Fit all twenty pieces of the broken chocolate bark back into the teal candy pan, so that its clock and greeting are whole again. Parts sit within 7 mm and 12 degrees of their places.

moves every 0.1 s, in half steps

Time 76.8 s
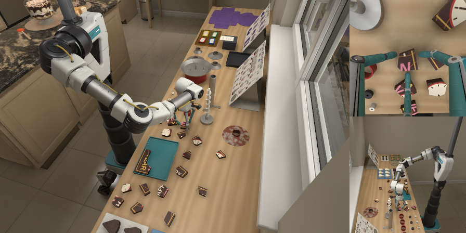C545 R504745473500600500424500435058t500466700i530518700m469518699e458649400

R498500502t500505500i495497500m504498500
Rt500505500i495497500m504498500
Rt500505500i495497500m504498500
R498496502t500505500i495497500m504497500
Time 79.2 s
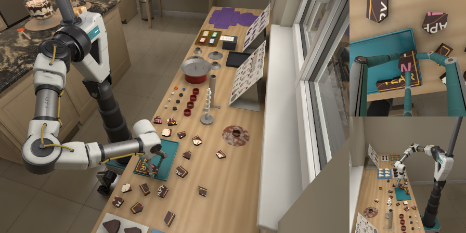C545 R463738395500600500415500447044t500473699i524514699m474515699e398628347

hold
hold
R502500504500498500500
R504504504
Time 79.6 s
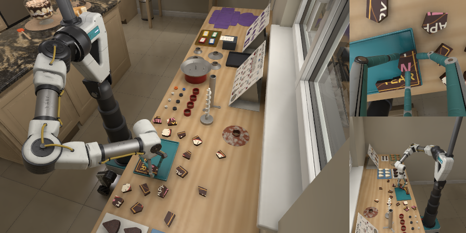C545 R463737395500600500415500447044t500473699i524515699m474515699e398628347

R504506504504498502500
R502508502506500504500
R502512500508500508500
R502516500508500508500
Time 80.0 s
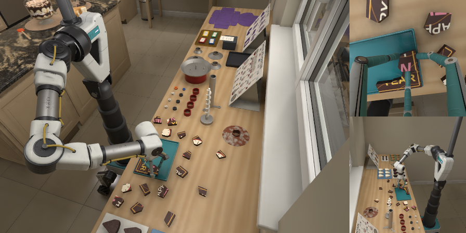C545 R464739395498600503415500447044t500473699i524515699m474515699e399629348

R502512500506500508500
R502506500506500506500
R498500500
R496500500
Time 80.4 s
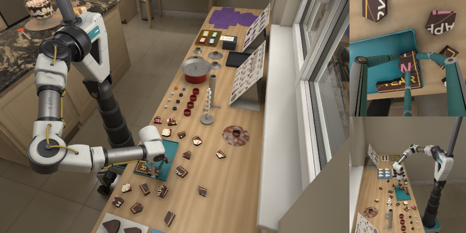C545 R464741395494600507415498447044t500473699i524515699m474515699e400630348

R494498500
hold
hold
R496498502
hold
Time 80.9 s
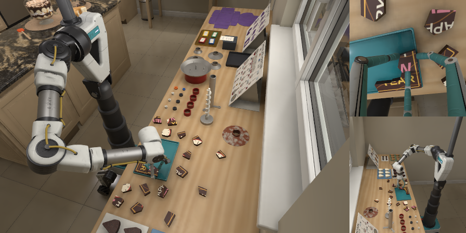C545 R463741395494600507415498447044t500473699i524515699m474515699e400630348

R498498502
hold
Rt500504499i495495499m506497499
Rt500501500i498498500m502499500
R498498502t500499500i500501500m499500500
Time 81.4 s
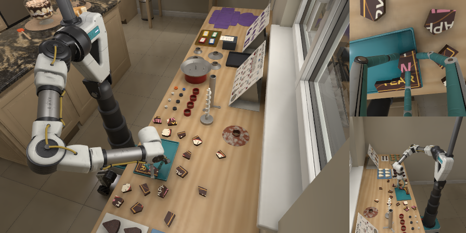C545 R463742395494600507415498447044t500472699i524514700m474515699e400630348

Rt500499500i501501500m499501500
Rt500498500i502501500m498501500
R498496502t500498500i502501500m498501500
R498492502t500494500i505503500m495503500
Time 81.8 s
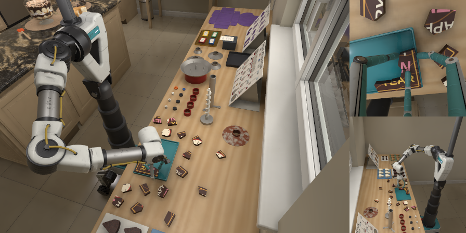C545 R463742395494600507415498447048t500470699i526515700m473516700e400630348

R498484504496500498500t500490500i509505500m492504500
R499478510494500494500m494503500
R498478536494502494500
R496482568496504494500
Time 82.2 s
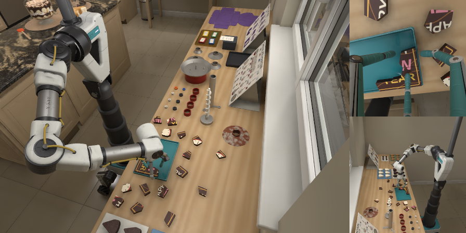C545 R463739396496600504415499447067t500460699i535520700m465520700e399629348

R496488612496506496500e551520517
R494492647494508496500e578534532
R496492669494508496500e597546544
R494494677496508496500e604556560
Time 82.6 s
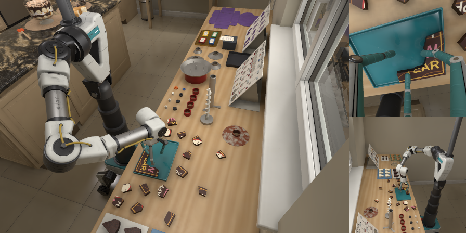C545 R463738418499600502413500450067t500460699i535521700m465520700e412634353

R492496677498510498500
R492496677498510498500
R494498675498510498500
R494500677500508498500
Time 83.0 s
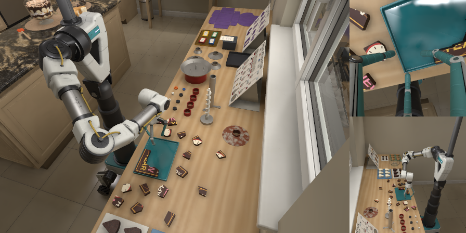C545 R462737448500600500410500456067t500460699i535521700m465520700e431646368

R494504675500510500500e593564625
R494506671500510500500
R494508647500508500500
R495510616500506498500
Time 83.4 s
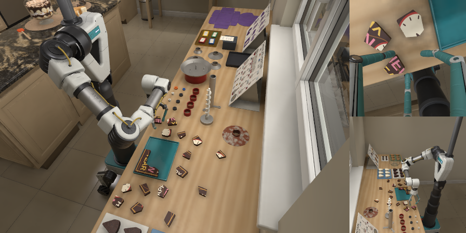C545 R461738477500600500408500461067t500460699i535521700m465520700e446657391

R496508570
hold
hold
hold
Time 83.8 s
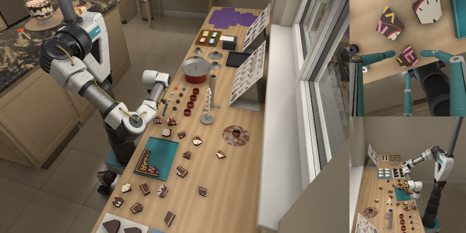C545 R461740486500600500407500462067t500460699i535521700m465520700e449660398

R498512500t500503500i497498500m503499500
R498524502t500505500i495497500m504497500
R498528502t500505500m504497500
R498522502t500505500i495497500m504497500
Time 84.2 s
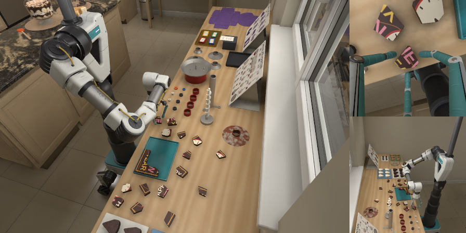C545 R461743486500600500408500462059t500464699i531518700m469518700e448661398

Rt500505500i495497500m505498500
R500506502t500505500i495497500m505498500
Rt500505500i495497500m505498500
Rt500505500i495497500m505497500
